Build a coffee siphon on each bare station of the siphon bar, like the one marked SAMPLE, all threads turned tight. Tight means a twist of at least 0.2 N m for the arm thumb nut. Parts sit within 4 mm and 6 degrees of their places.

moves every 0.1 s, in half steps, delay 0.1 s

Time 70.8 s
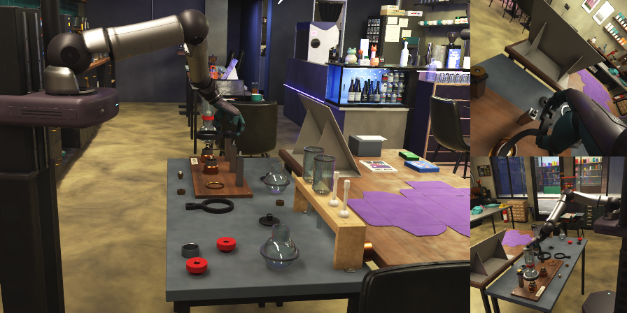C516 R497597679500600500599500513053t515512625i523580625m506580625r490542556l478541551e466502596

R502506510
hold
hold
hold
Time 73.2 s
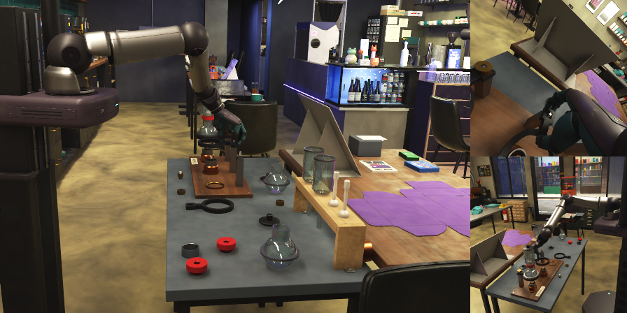C516 R498606681499600500599501515053t515512625i523580625m506580625r490542556l478541551e467509597

R497510497t500510499i500495499m500495499
Rt500499500i500501500m500501500
Rt500497500i500503500m500503500
Rt500496500i500505500m500505500
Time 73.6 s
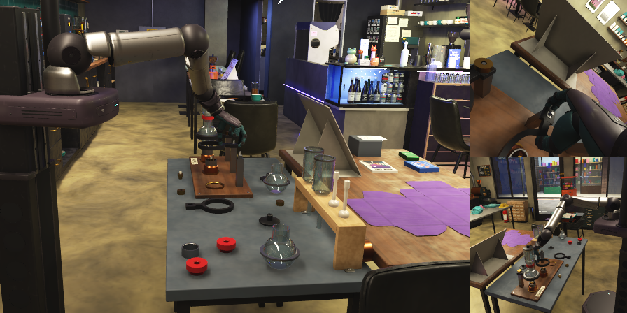C516 R498608681499600500599501515058t515509625i524582625m506582625r490542556l478541551e467510598

Rt500492499i500509500m500509500r500500503l500500503
Rt500495500i500506500m500506500r500499504l500499503
Rt500498500i500502500m500502500r500500505l501498506
Rt500501500i500499500r500500504l500499503
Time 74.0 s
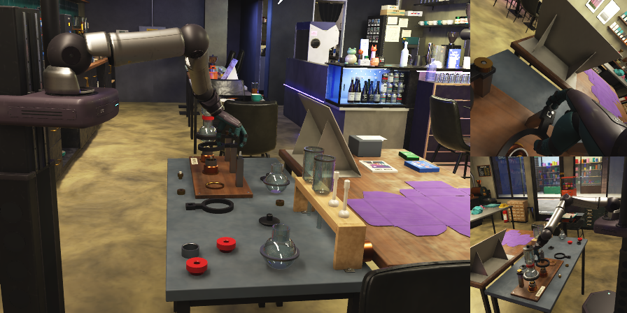C516 R498608681499600500599501515071t515503624i524589625m506589625r490542560l478540555e467510598

Rt500502500r500500503l500500503
Rr500500502l500500502
Rr500500502
Rl500500502
Rr500499501l501500501
Rr500499501l501500501
R498490499
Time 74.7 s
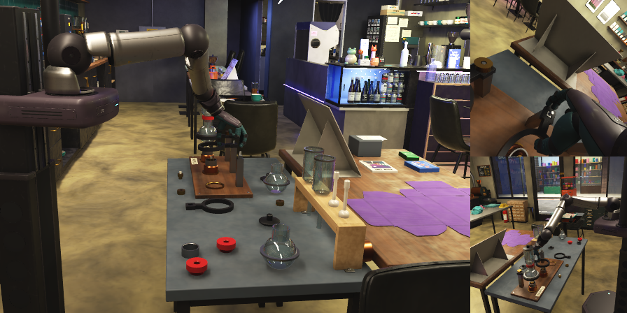C516 R498608681499600500599501515069t515505624i524589625m506589625r490541565l479539559e467510598

R498476499r500499501
R499452497501496498500t500512500i500488500m500488500
R499428497501492498500
R487426481500486500500t500511500i500488500m500488500
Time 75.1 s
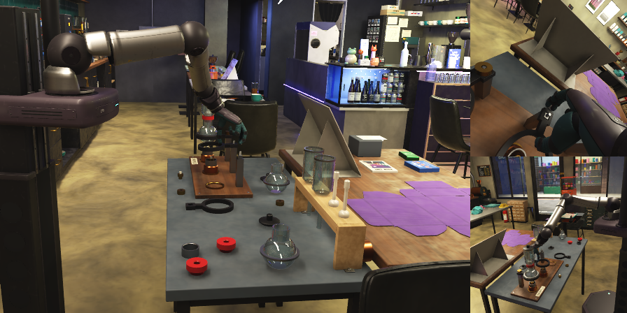C516 R498602681499600500599501517051t515513624i524579625m506579625r490540566l479539559e467506596

R465442454500480500500t500503500i500495500
R443476425500474500500t500502500i500497500
R432508407500470500500t500499500e513462416
R425534402500468500500t500505499i500496499m500497499r500500499e514480419
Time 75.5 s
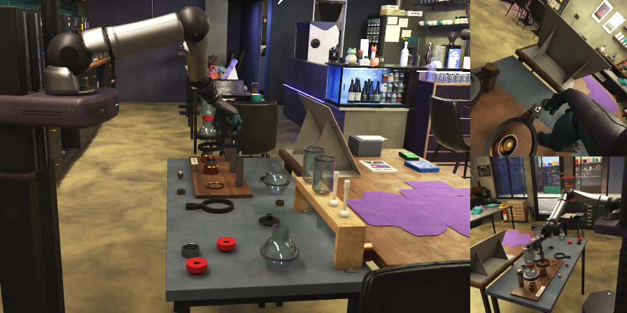C516 R491595672500600500595500530042t515517624i524574625m506574625r490540566l479539559e468497585

R425550402500466500500t500502500i500499500m501500500r500500501e515498421
R425558402500466500500i500501500e515508426
R425560402499464502500m500502500e513520429
R426562404499464502500e513526429
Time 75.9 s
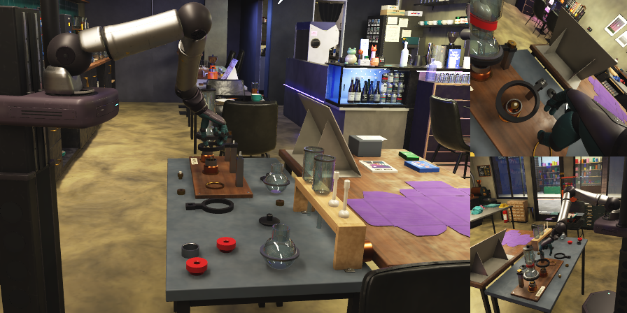C516 R479604656500600500588500548039t515519624i524574625m507574625r490540567l479539559e471497572

R428562405499466502500e512534427
R428566405500468500500r500500499e511546424
R430566406500468500500e508550427
R431568409500470500500e505558428
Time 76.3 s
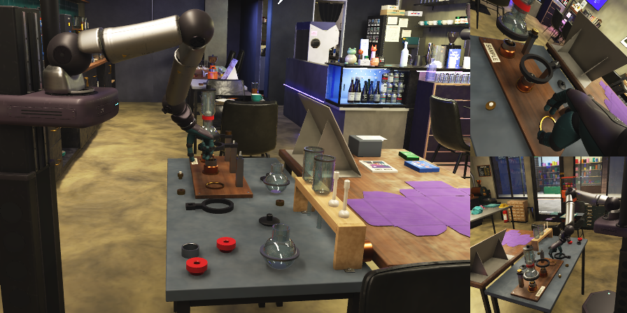C516 R467615640500600500577500564040t515519624i524574625m506574625r490540566l479539559e473504560

R435568415500474500500e503566429
R444564428500482500500
R456558446500488500500
R471544466
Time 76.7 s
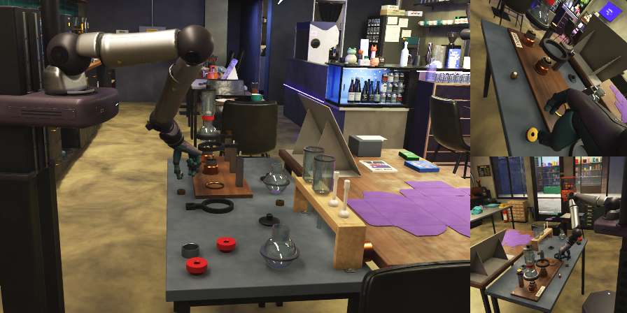C516 R458626628500600500568500573040t515519624i524574625m506574625r490540566l479539559e473514549

R485528480
hold
R498504495
hold
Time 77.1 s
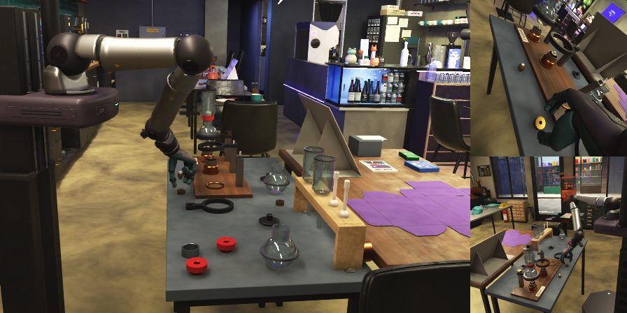C516 R456630625500600500568500574040t515519624i524574625m506574625r490540566l479539559e473518548

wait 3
R498516499
R498534499
R498544499
R498538499e497546497
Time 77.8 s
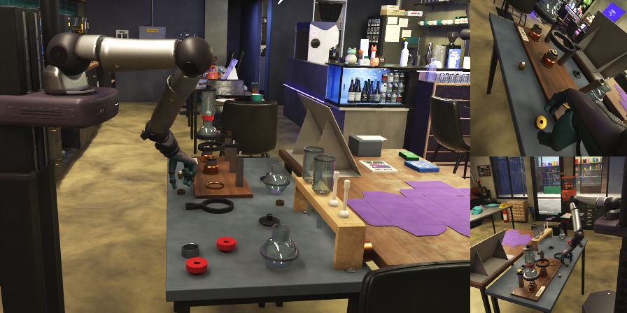C516 R456633625500600500568500574040t515519624i524574625m506574625r490540566l479539559e473522548

R498524499e498530495
Re499516493
hold
Rt500501500
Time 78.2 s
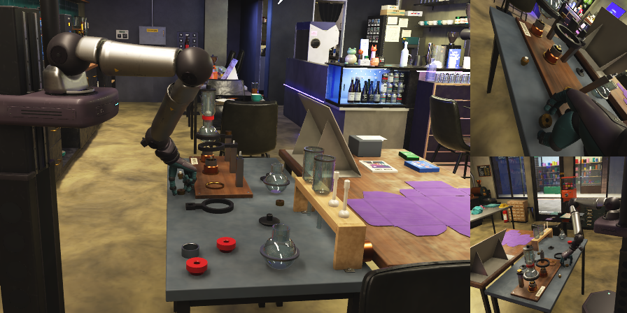C516 R456637625500600500568500574040t515519624i524574625m506574625r490540566l479539559e473525548

Rt500509499i500497500m500497500r500500499l500500499
Rt501516497i499493499m500493498r500500497l500500497
Rt501520495i499490498m500491497
Rt501513497m500493499r500500497l501500497
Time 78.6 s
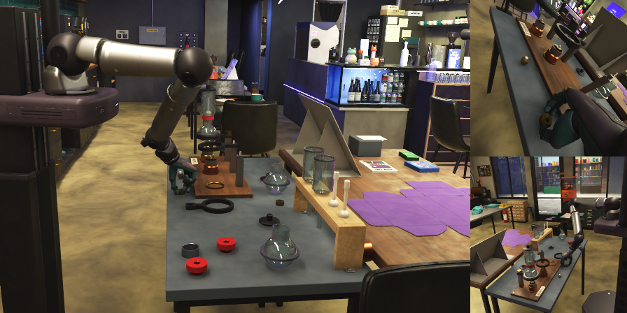C516 R456637625500600500568501574021t516532622i523568624m506568623r490540563l479540557e473526548

Rt499490502i501503501m500502502r500500502l500500502
Rt499493502i501503501r500500503
Rt500502500i500499501m500499500r500501501l500500502
Rt501514497i499494499m500494498r500500497l500500498
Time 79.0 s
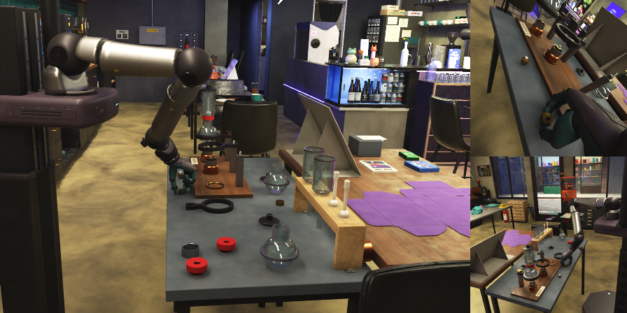C516 R456637625500600500568500574027t515528624i524569625m506569625r490540565l479539559e473525548

Rt502518495i499491498m500492497l501500497
Rt501516495i499491498m500491497r500500497
Rt501512497i499493499m500492498r500500497l501501498
Rt500510497i499494499m500493498l500500498
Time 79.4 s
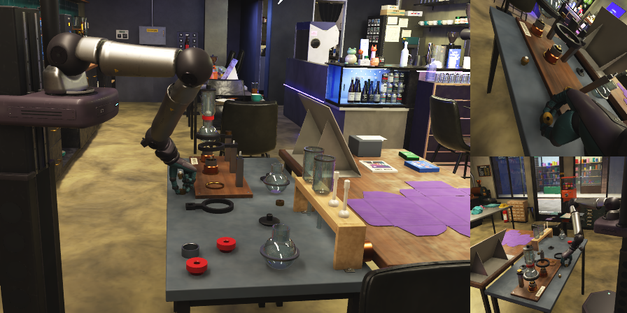C516 R456637625500600500568500574019t516533623i523566625m506567624r491540561l479540555e473526548

Rr500500497l500500498
Ri500495498m500495498l500500498
Rt501509498i500496499r499501498l500501498
Rt501508498l500501498
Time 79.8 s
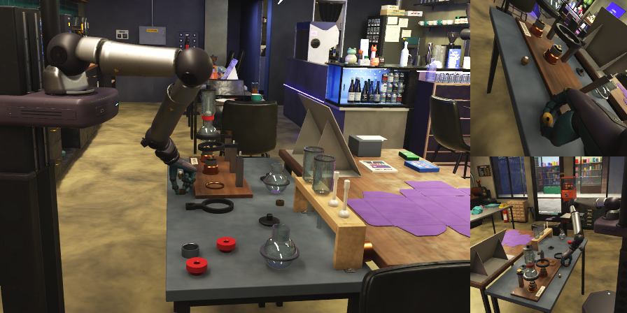C516 R456637625500600500568500574019t515532623i524566625m507567625r490540558l479540553e473525548

Rm499495499r500501499
Ri499497499m499496499r500501499l500501499
Rt500507498
Rt500508498i499496499m500495499r500501499
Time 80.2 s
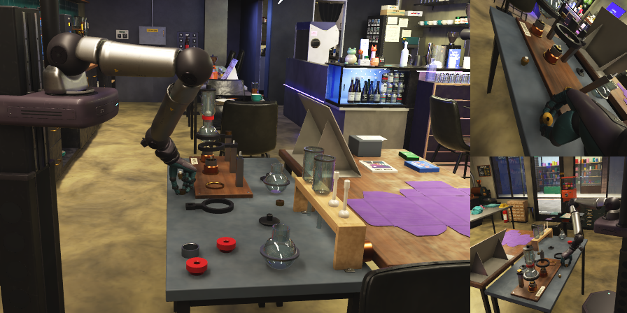C516 R456637625500600500568501574019t516532624i524566625m506567625r490541557l478542551e473525548

R500500500r500501499
Rr500502499
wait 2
R498488499t500508498
R499472497
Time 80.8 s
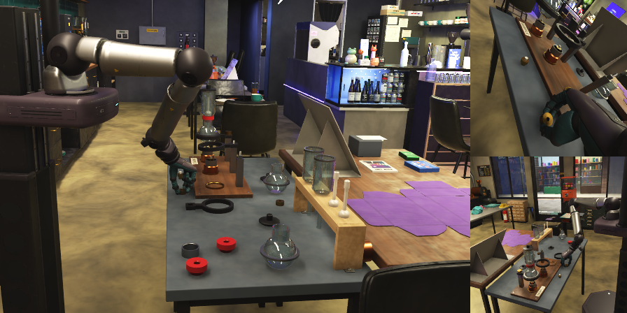C516 R456637626500600499568501574019t515532624i523566625m506567625r490543556l478542551e473525548

R498446499503494499500t500507498i500497499
R500420500503490499500
R507398510500482500500
R518386523500478500500t500509497m500495498e484360517
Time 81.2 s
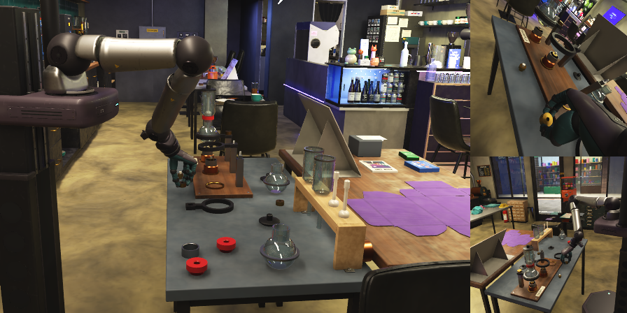C516 R457626626500600500564500577019t515532624i524566625m506567625r490543556l478542551e472513547

R536394548500474500500t500510497i499496499m500494498e479358539
R553406569500470500500t500511497i499495499e473372556
R567424586500468500500m500493498e473390577
R576434597500468500500e471406592
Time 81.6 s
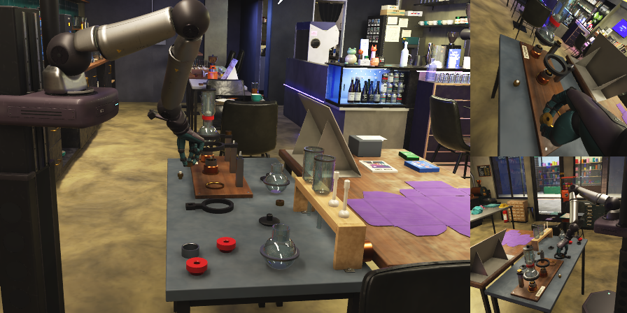C516 R465610636500600500551500586019t515532624i524566625m506567625r490543556l478542551e469491556

R578446600500468500500e468424602
R579452603500466500500t501510497
R581456603500466500500t501509497i500496499m500494497
R581458603500468500500i500497500m500495498
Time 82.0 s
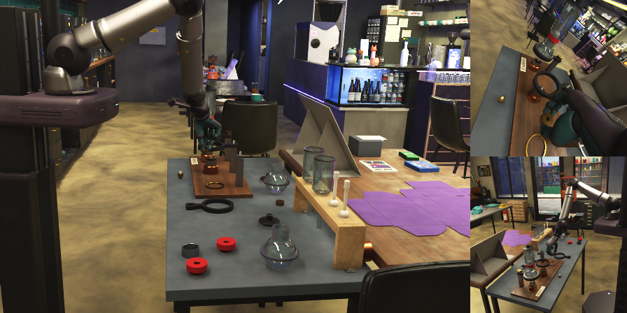C516 R478603653500600499533501594019t515532624i524565625m506566625r490543556l478542551e463480574

R581462603500470500500t500509498
R581464603500472500500
R578470600503474499500
R575478594501478498500t500507498i499497499m500495498
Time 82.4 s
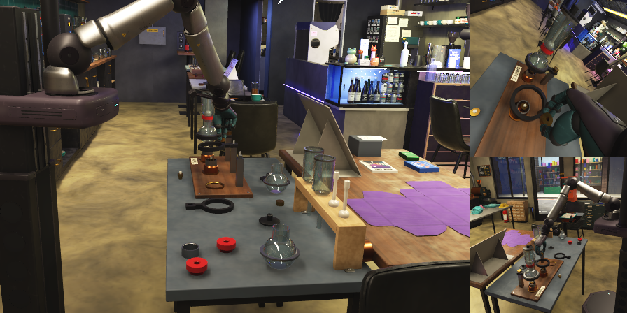C516 R492597670500600499517501599019t515532624i524566626m506567625r490543556l478542551e459480592

R558492576501486498500t500505498i499498499m500496498
R542504553t500504499i499499500m500497499r500499501
R523508532t500504499r500499502l500499501
R511504514t500507498i500498499m500496499
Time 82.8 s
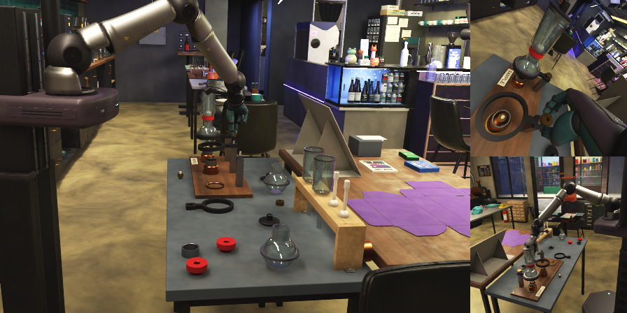C516 R501597681500600499511501599020t515531624i523566626m506567625r490542557l478541551e459487601

R505500504t500505499i500498499m500497499
R500498500
Rt500506499
Rm500496499
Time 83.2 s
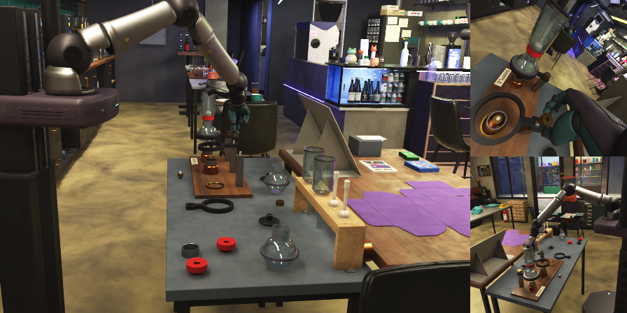C516 R501597682500600499511501599020t515531624i524566625m506567625r490542558l478541552e459488602

Rr499500499l501501500
Rt500506498
Rt500505499
Rt500504499i500499500m500497499r500500501l500500501
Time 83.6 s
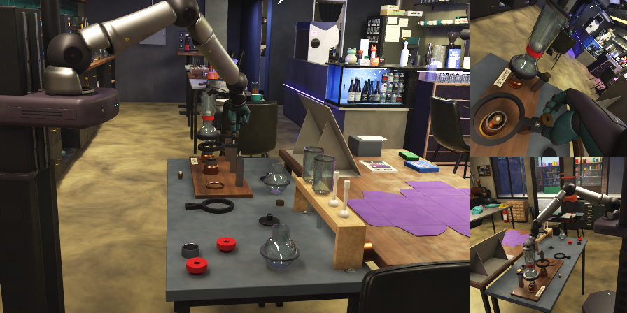C516 R501597682500600499511501599020t515532624i524566625m506567625r490542557l478542552e459488602

Rl500499501
Rr500500502
Rt500504499l501499501
Rr500499501l501500501
Rr500499501l501500501
R497496497
Rl500500501
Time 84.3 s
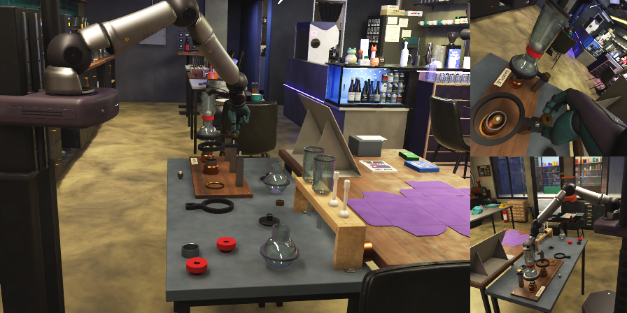C516 R501597682500600499511501599020t515531624i524566625m506567625r490541560l479540554e459488602

hold
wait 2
R496504494
R495508491
R495512491
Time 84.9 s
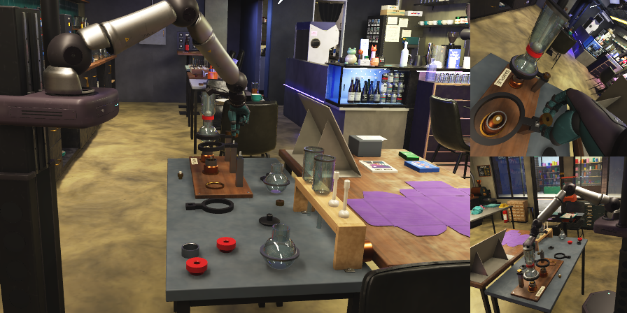C516 R501597682500600499511501599020t515531624i524566625m506567625r490541560l478540555e459488601

R496512494
R497512497
R496512498
R498512499
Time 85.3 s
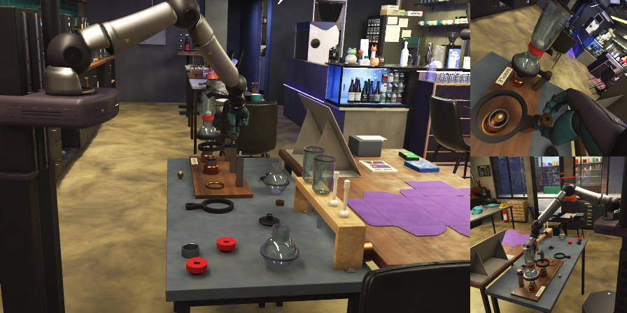C516 R501600681500600499511501599020t515531624i524566625m506567625r490541560l478540555e460490601

R498512499
R499512497
R497510497
R497506497
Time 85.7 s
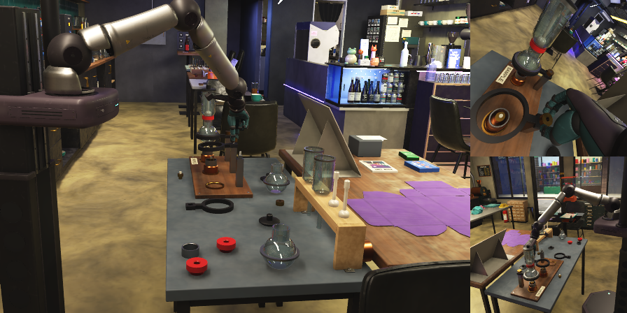C516 R501602681500600499511501599020t515531624i524566625m506567625r490541560l478540555e460491601

hold
hold
R498500499500534500500
R496502500500568500500
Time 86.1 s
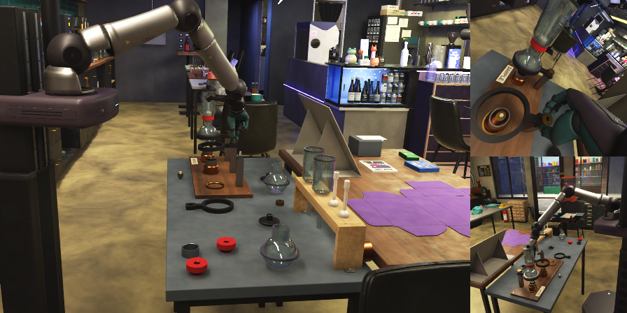C516 R501603681500600499514501599020t515531624i524566625m506567625r490541560l478540555e460491601

R493502501500598500500t501505499i499498500
R492502499500606500500t501506498r500500499l501500499
R494500499500602500500m500496499r500501499
R496500498500594500500m500496499
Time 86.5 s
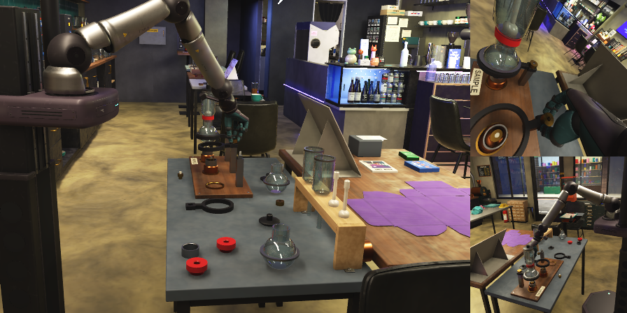C516 R500603681499600499565501576020t515533624i523566626m506568625r490542559l479540554e445484618

R496498498499588497500t501505499i500497499m500494498r500501499e305544666
R498498499499586497500t501507498i500496499m500493498r500501498l500501499
R498496499499584497500t501506498m500494498e308618628
R497494501499564497500t500502499i499499500m500497499r500500499
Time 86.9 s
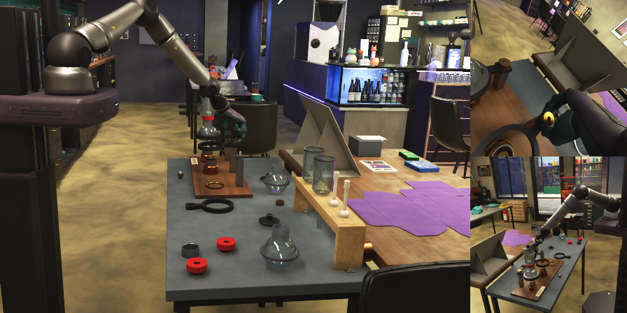C516 R500604681498600500593501536019t516533623i524566625m507568625r490543558l478541553e415493642

R497492501t499499500i500502500m500501500r500499501l500499501
Rt499497500i500504500m500503500
Rt499496500i500505500m500504500
hold
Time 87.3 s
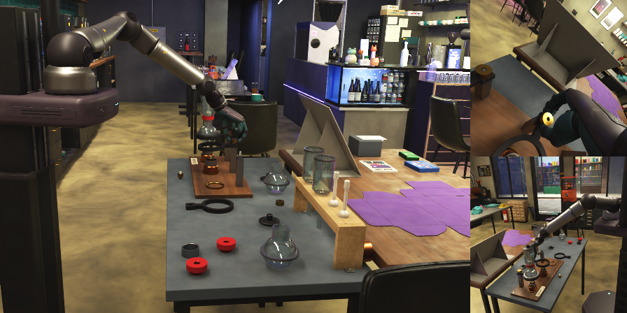C516 R500603682499600500598501521026t515530623i524570626m507571625r490542559l478540554e405501647

Rt500496500m500499500r500500502l501500502
Rt500496501r500500503l501498503
Rt500496501i500499500r500500504l501498503
Rl500499503
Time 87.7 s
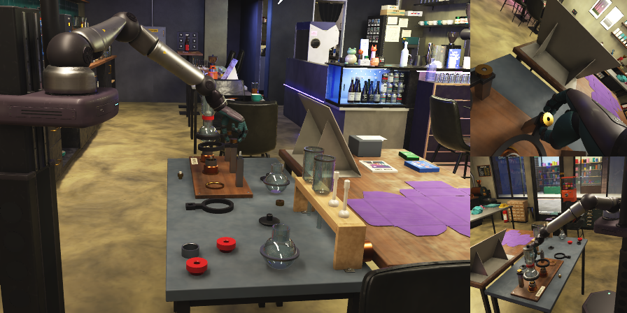C516 R500603682499600500598501521031t515525624i524571626m507570625r490541562l479539556e405501648

Rr500500502l500500502
Rr500500502
Rl500501501
Rr500499501
Rr500499501
R508498491
R534498471501500498500
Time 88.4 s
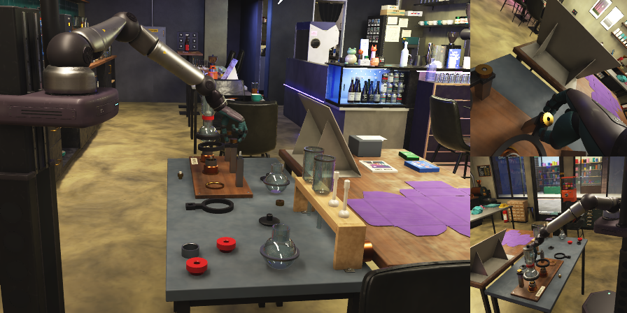C516 R500603682499600500598501521031t515524624i524570626m507570625r490541565l478539559e405501647

R548498466
R530498496
R504498537
R487498569t501501500
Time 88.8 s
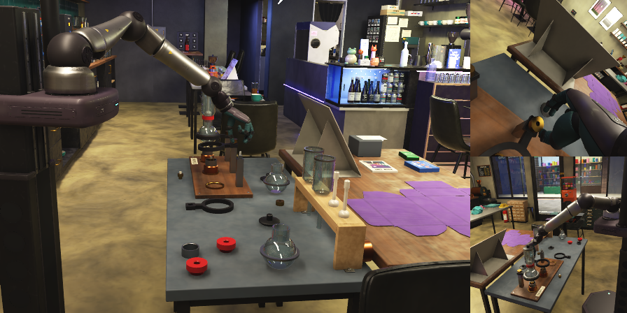C516 R506603680500600500598500521034t510521624i524570626m507570625r490540565l478539559e410502646

R471498570t506502500
R440498548503500499500t514506500
R427498507t514513500
R445500461t503505500
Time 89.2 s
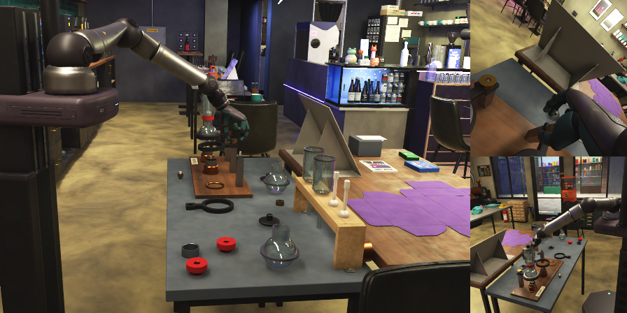C516 R499603688500600500598500521032t517523624i524570626m507570625r490540565l478539559e403505649

R481496435t498500500r500500501e495458491
R505498419
R525500417m498493498
R553502449m497486497
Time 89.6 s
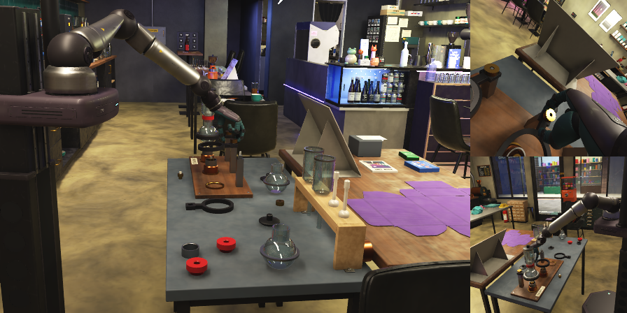C516 R498603679501600501598499522039t515524624i526579627m507576626r490540566l478539559e405496647

R566502490i497490498
R547500536i498493499m500499500
R515498561i500499500m500502501
R491498575l501500501
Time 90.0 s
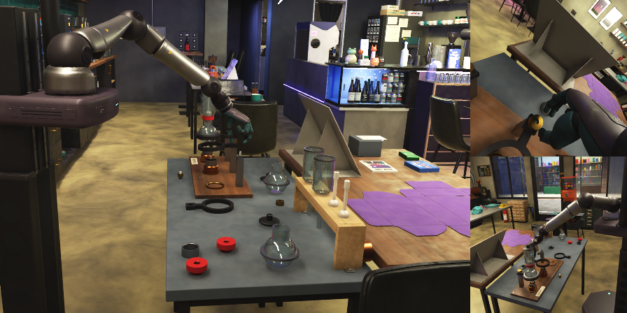C516 R506603679500600500598500521032t510522624i523569625m506569625r490540566l478539559e410502646

R471496570
R441496546t511507501
R429496504t511512500
R448498460t503504500
